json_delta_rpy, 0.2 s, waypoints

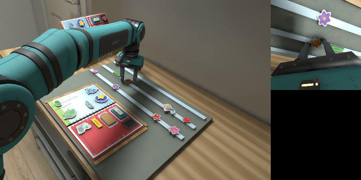R 874 264 36, 0 0 -100, -43 90 0, 46. Camera 345 -199 492, 64 50 -59, 66 -74 9

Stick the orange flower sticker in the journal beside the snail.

{"arm": {"position": {"x": 0.3, "y": 0.1, "z": -0.3}, "grip": 0.06}}
